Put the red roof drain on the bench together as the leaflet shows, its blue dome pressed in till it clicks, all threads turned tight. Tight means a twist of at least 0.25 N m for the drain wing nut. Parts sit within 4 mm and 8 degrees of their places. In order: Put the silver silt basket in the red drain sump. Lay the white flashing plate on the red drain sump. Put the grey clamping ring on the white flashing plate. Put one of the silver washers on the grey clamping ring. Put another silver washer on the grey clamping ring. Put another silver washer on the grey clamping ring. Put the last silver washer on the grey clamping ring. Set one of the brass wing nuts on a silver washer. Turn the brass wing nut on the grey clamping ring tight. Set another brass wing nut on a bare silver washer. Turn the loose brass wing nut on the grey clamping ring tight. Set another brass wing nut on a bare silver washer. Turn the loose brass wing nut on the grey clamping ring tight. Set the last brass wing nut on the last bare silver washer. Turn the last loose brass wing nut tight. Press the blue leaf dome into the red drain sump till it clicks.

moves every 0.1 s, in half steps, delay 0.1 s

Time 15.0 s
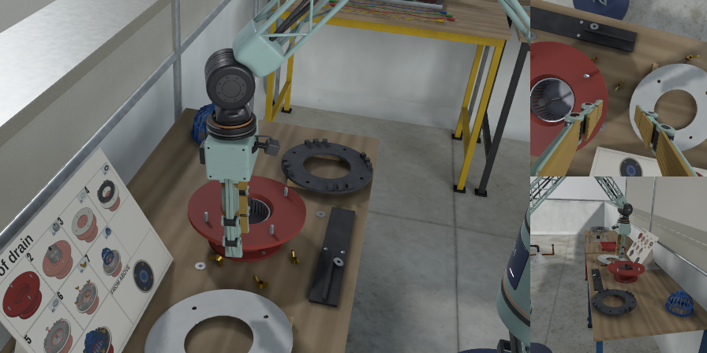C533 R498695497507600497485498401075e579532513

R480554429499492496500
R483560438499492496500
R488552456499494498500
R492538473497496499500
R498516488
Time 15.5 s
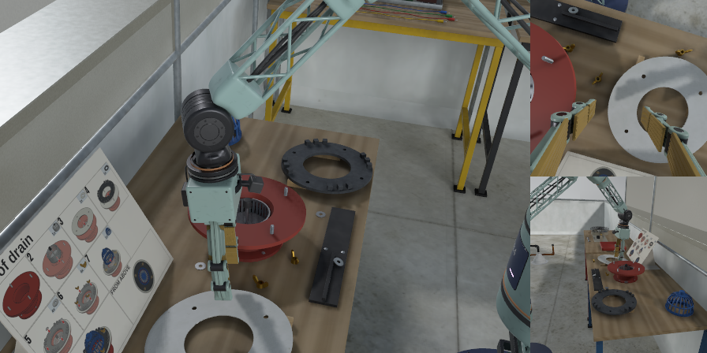C533 R493708482512599498491499400096e569545503

hold
R500500500
hold
hold
R500508500
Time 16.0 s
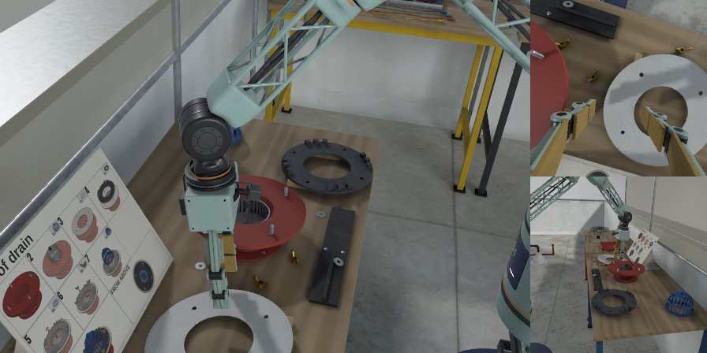C533 R493710480512599497492498400096e568547502

R500516500
R499530498501500502500
R499536498
R501536497
R502530499
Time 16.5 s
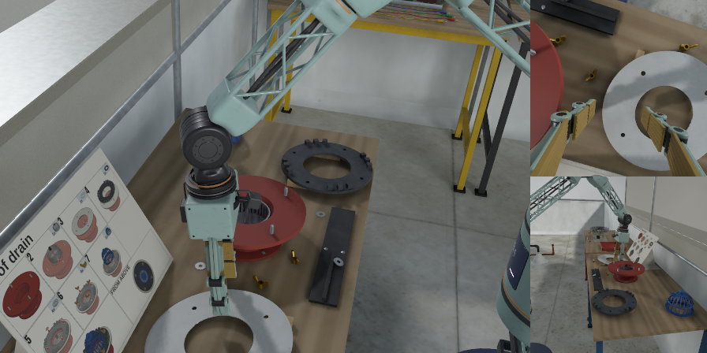C533 R493715480511599497492498400096e566549501

R502520499
R500512500
hold
hold
R500500500498500501466
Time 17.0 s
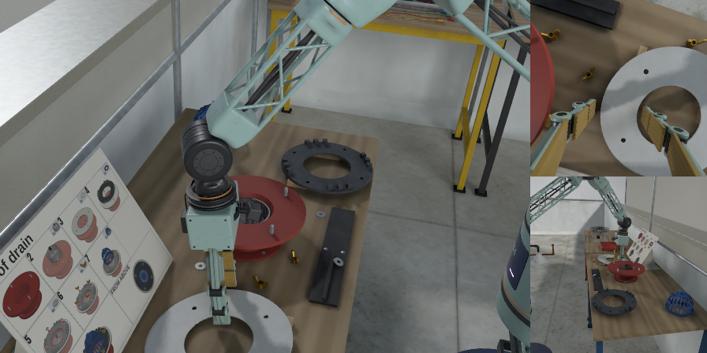C533 R493720480511599497492498400096e565552501

R500500500
hold
hold
hold
hold
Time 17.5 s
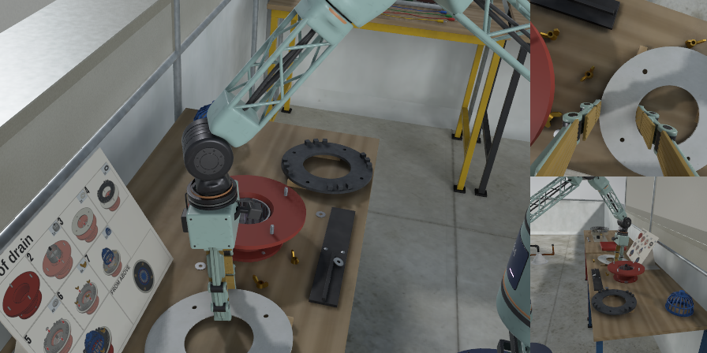C533 R493720480511599496492497400072e565552501

hold
hold
R500492500
R501480502
R503456507
R504436516499500503500
